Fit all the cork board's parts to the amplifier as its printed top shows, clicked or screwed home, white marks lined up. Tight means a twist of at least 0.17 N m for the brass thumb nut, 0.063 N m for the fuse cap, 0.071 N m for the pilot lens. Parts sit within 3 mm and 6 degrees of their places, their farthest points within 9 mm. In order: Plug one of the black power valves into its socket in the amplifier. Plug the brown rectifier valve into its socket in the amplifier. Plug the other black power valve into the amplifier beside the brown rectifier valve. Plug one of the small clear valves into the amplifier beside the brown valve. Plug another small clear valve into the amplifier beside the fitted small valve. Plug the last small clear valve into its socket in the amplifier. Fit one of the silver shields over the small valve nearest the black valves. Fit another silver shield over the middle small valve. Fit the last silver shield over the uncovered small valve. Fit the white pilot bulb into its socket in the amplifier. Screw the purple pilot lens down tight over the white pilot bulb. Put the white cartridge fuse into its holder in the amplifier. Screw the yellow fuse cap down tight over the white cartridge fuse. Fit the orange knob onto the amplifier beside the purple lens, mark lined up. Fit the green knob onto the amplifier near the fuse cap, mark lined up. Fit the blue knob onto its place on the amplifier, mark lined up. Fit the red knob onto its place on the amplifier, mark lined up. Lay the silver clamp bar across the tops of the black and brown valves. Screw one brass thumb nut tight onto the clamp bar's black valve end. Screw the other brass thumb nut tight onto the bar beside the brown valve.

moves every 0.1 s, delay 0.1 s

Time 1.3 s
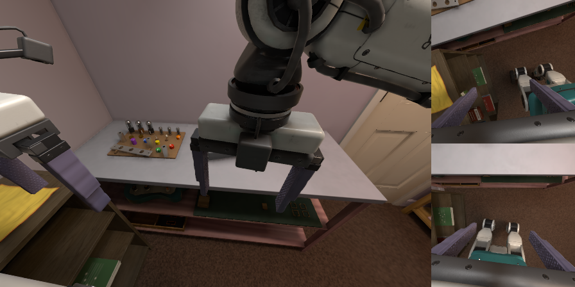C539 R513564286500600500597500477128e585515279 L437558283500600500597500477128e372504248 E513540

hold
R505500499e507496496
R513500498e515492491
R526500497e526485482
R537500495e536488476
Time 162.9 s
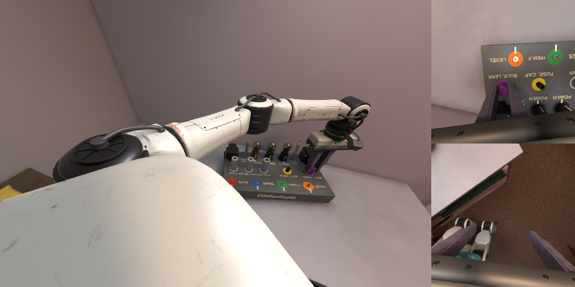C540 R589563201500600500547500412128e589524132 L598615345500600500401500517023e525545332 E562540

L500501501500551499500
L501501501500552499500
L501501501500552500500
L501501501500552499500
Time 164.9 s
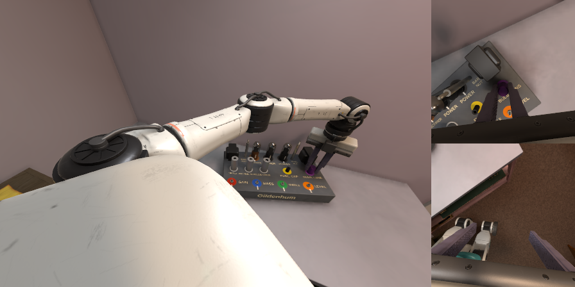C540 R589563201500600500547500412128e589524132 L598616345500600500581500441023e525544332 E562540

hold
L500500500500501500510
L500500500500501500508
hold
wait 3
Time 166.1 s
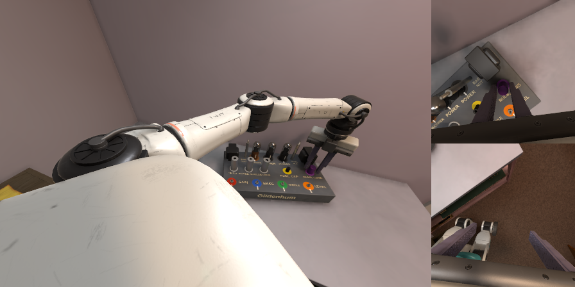C540 R589563201500600500547500412128e589524132 L599614345500600500580500440031e525543332 E562540

L499461500500498500488
L500455500500497500500
L499456500500496500500
L494464501500496500500
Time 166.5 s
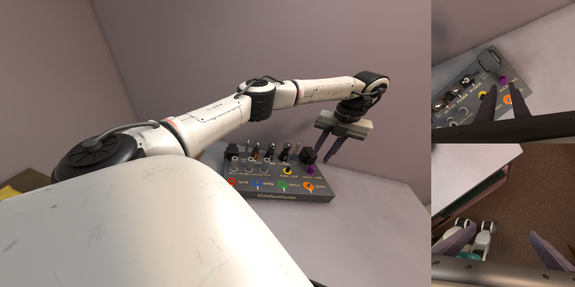C540 R589563201500600500547500412128e589524132 L598594345500600500583500444019e525533332 E562540

L487474503500496501500
L473484508499496501500
L459491511499495500500
L450497513500494500500
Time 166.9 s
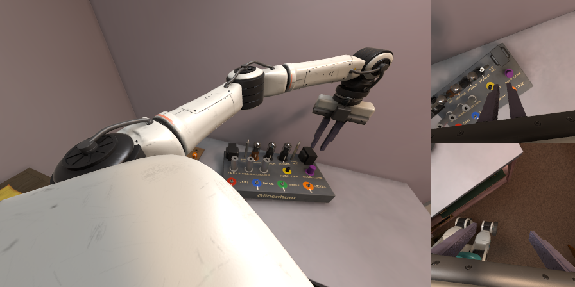C540 R589564201500600500547500412128e589524132 L590586348500600500586500448019e519530338 E562540

L447501513500494500500
L447503513499493500500
L447504514499493501500
L447504514499493501500e451501514
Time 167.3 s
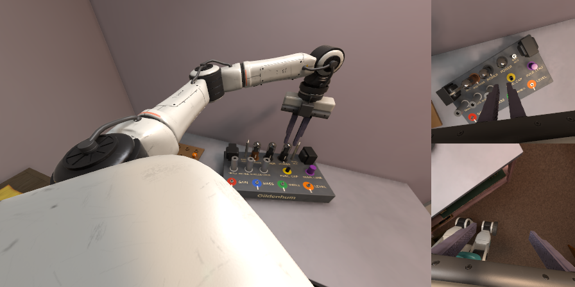C540 R589563201500600500547500412128e589524131 L564586354501600501591499458019e490533353 E562540

L447503514499493501500
L448502514500492501500
L448503513500492501500
L448503513499492501500
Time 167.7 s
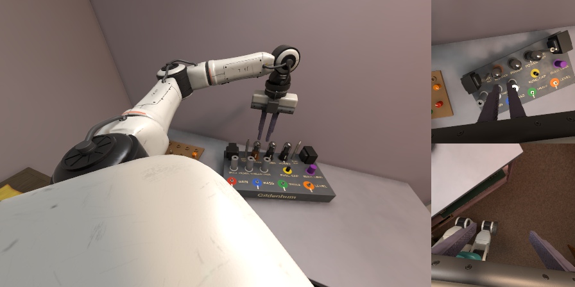C540 R589563201500600500547500412128e589523132 L541587360501600501595500469019e467533356 E562540

L448503514499492501500
L448503514500492501500
L447503514500492501500
L448503514499492500500e454502485
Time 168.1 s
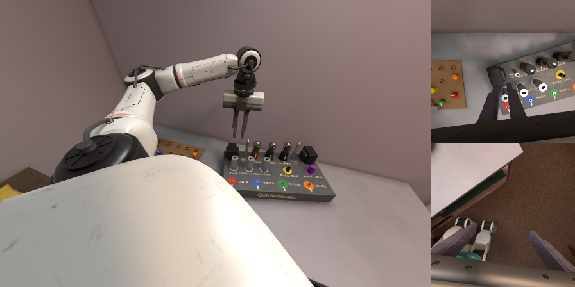C540 R589563201500600500547500412128e589523132 L517588366500600500598500481019e445536353 E562540

L448503513500492500500
L448503513500492501500
L448503514500492501500
L448502514500492501500
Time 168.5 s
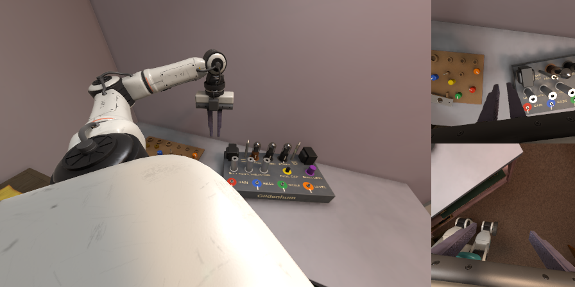C540 R589564201500600500547500412128e589524131 L494590372500600500600500494019e426539344 E562540

L448502514500493501500
L448502514500493500500
L448503513500492500500
L448503513500493501500
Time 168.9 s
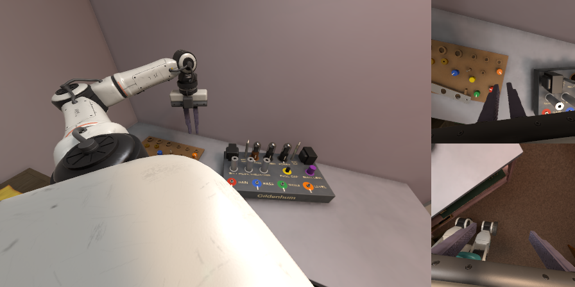C540 R589564201500600500547500412128e589524131 L471591378501600500600499505019e413540333 E562540

L449503514500493501500
L450505514500493501500
L452508513500494501500
L462514510500495500500
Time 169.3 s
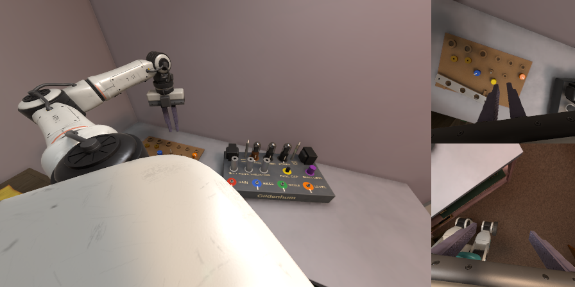C540 R589564201500600500547500412128e589524131 L449594384500600499599500515019e405539325 E562540

L475521506501496500500
L488531503501496501500
L497540501500496501500e499505498
L500543501500496500500e501507501
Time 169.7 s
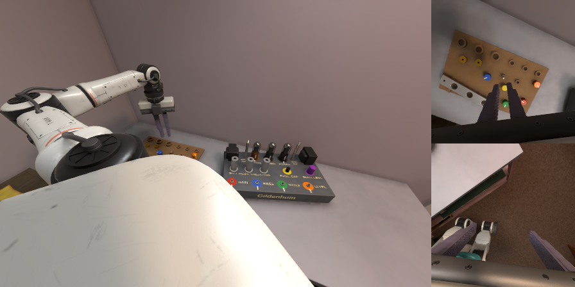C540 R589564201500600500547500412128e589524132 L442604386500600500598500521019e403540322 E562540

L501540501500497500500e501505501
L501530500501498500500e501503501
L501520500501498500500e501503501
L500509500
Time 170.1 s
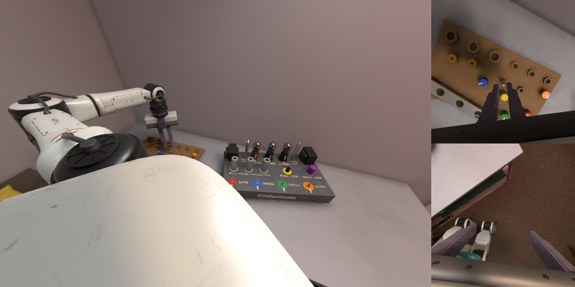C540 R589564201500600500547500412128e589524131 L442621386500600500597500525019e404542322 E562540

L500502500
hold
hold
L501505499
L501511499
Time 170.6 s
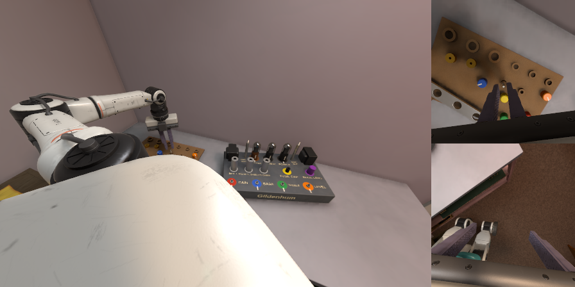C540 R589564201500600500547500412128e589524131 L442622386500600500597500526019e404543322 E562540

L501511499
L500508500
L500504500
hold
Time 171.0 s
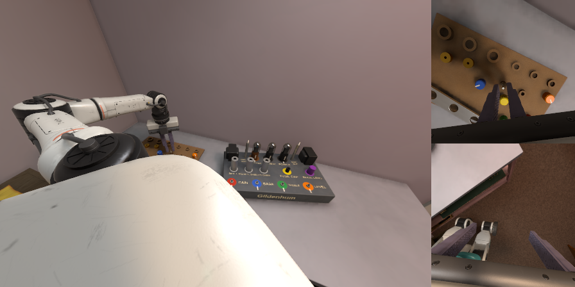C540 R589564201500600500547500412128e589524131 L442626385500600500597500526019e404543323 E562540

hold
L500500500500500500488
L500501500
hold
hold
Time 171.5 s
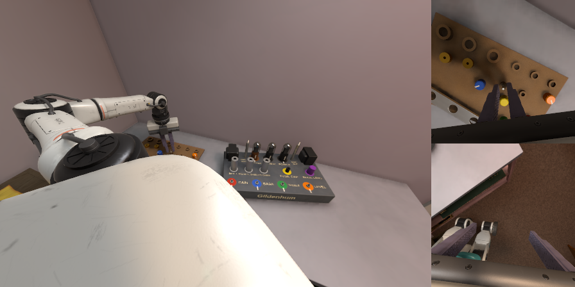C540 R589564201500600500547500412128e589524131 L442626385500600500597500526006e404543323 E562540

L500500500500500500497
hold
hold
L500500500500500500506
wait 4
L500493500
L500484500
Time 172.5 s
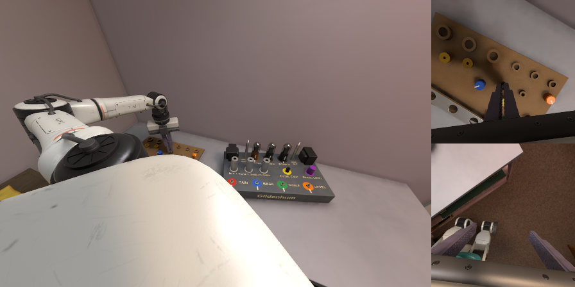C540 R589564201500600500547500412128e589524131 L442626385500600500597500526005e404543323 E562540

L500474500e498500497
L501468499
L510469497
L522474493
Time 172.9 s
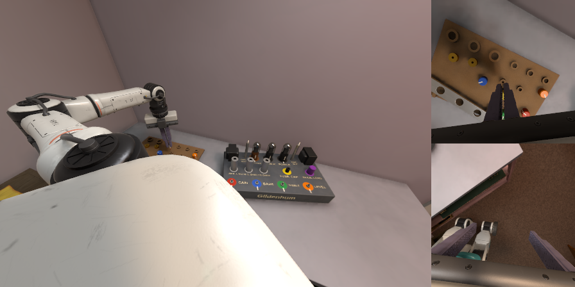C540 R589564201500600500547500412128e589524131 L443614385500600501597500526005e403542322 E562540

L535478490
L545482487e512499517
L550486485e516503520
L551488485
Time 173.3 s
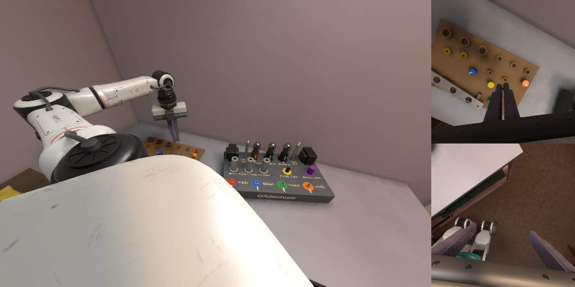C540 R589563201500600500547500412128e589523132 L460604380499600501597500526005e408540328 E562540

L551489485
L551489485
L551488485
L550489485
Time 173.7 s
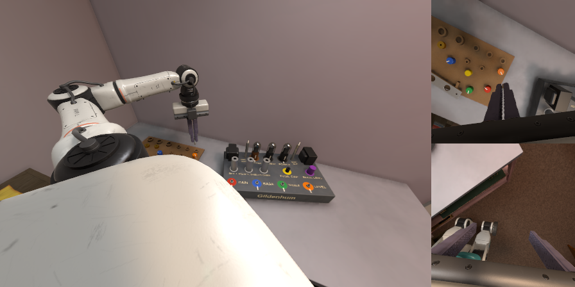C540 R589564201500600500547500412128e589524131 L483600374499600501597500526005e419539339 E562540

L551489485
L551488485
L551488485
L551489485
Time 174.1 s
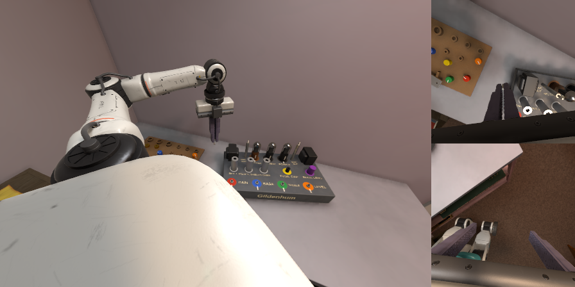C540 R589564201500600500547500412128e589524131 L502595368499600500597501526005e431538347 E562540

L550489485
L550488485
L551488485e548491509
L551489485
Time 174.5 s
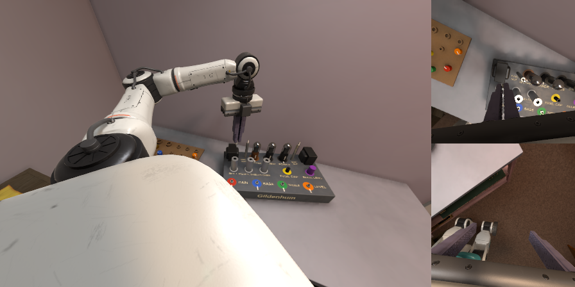C540 R589564201500600500547500412128e589524131 L525590361499600500597501526005e452536355 E562540

L551488486
L550488485
L550489485
L551489485
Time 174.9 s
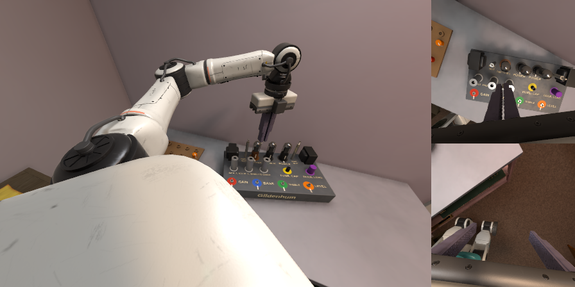C540 R589563201500600500547500412128e589523132 L550583354499600500597501526005e480530355 E562540

L550491486
L546495487
L536504490
L524514493500501499500
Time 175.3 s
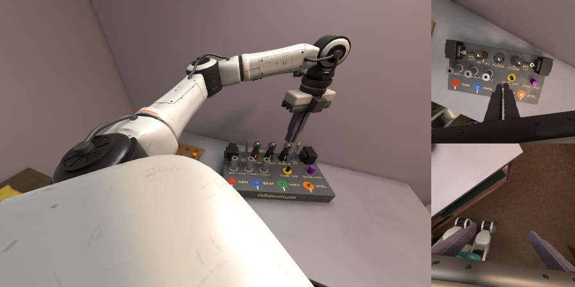C540 R589563201500600500547500412128e589523132 L571580348499600500597501526005e499528349 E562540

L512527497
L504537500
L500542500
L499541500
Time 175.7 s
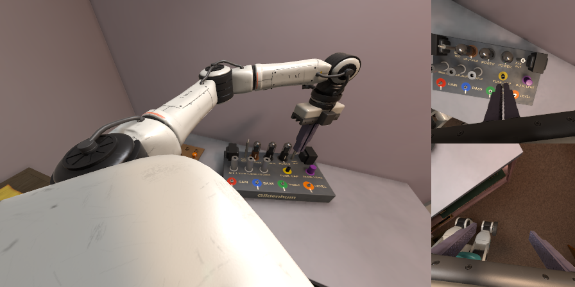C540 R589563201500600500547500412128e589523132 L576594347500600500597500525005e501535349 E562540

L500531500
L500520500
L500509500
hold
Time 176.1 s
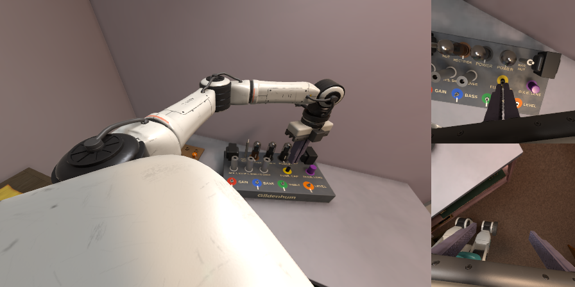C540 R589563201500600500547500412128e589523132 L576605346500600500597500525005e501539349 E562540

hold
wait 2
L499502501
L499505501
L499507500
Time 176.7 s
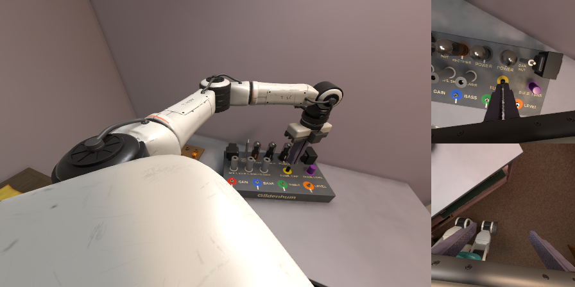C540 R589563201500600500547500412128e589523132 L575606347500600500597500525005e500539350 E562540

L500507500
L500509500
L500511499
L500511500
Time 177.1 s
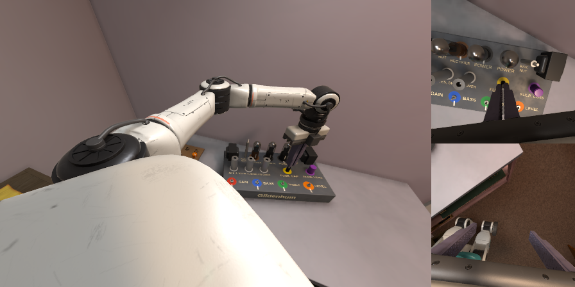C540 R589563201500600500547500412128e589523132 L575610347500600500597500525005e500541350 E562540

L501508500
L500505500
hold
hold
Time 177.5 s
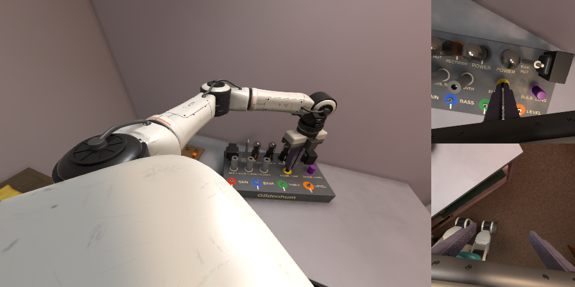C540 R589563201500600500547500412128e589523132 L575613347500600500597500525005e501542350 E562540

L500500500500499500510
L500500500500499500508
L500500500500500500500
hold
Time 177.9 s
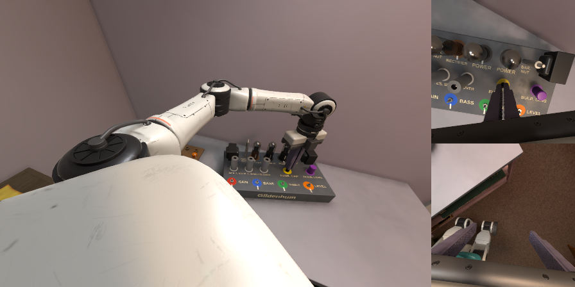C540 R589563201500600500547500412128e589523132 L575613347500600500597500526005e501542350 E562540

hold
hold
hold
hold
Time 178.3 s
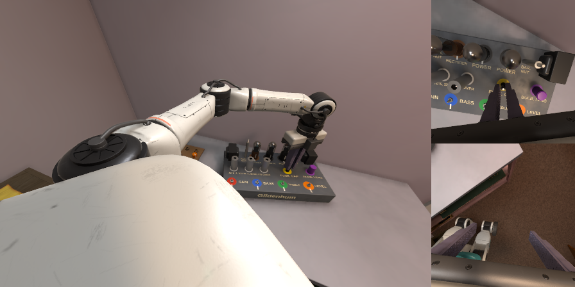C540 R589563201500600500547500412128e589523132 L575613347500600500597500525013e500542350 E562540

hold
hold
hold
hold
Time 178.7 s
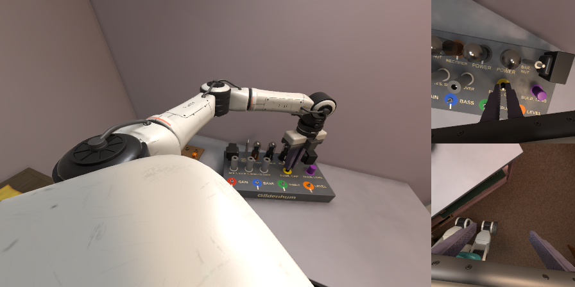C540 R589563201500600500547500412128e589523132 L575613347500600500597500525013e500542350 E562540

hold
hold
hold
hold
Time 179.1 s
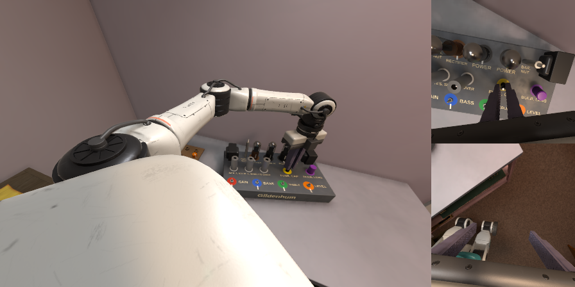C540 R589563201500600500547500412128e589523132 L575613347500600500597500525013e500542350 E562540

L500493500
L500483500500499500522
L500470500500495500500
L500459500500491500500
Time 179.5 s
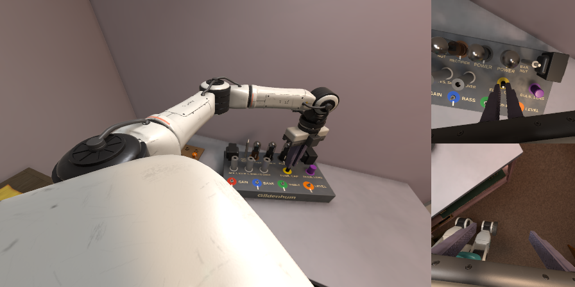C540 R589563201500600500547500412128e589523132 L575606347500600500596500529013e500539350 E562540

L500454500500488500500
L499454500500487500500e503476498
L496462500500489501500e498481499
L490473502500490500500e494488502
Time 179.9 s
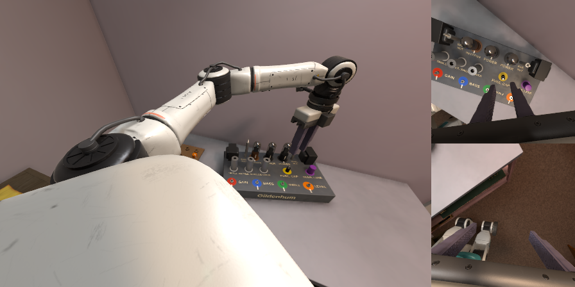C540 R589564202500600500547500412128e589524132 L575587347500600500589500545035e500531349 E562540

L475486506500488500500
L460494509500486500500
L452501511499484500500
L450507511499482501500
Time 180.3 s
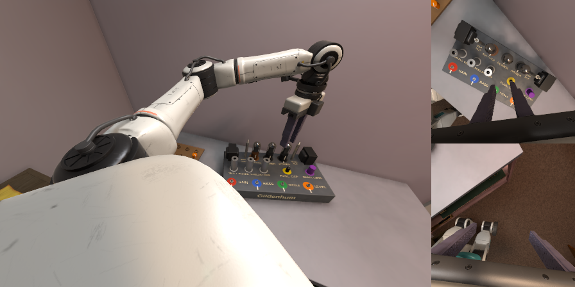C540 R589564201500600500547500412128e589524131 L559583350501600500578499563035e485531354 E562540

L451509511500481501500
L452509511500481501500
L453509511499481501500
L454509510499481501500
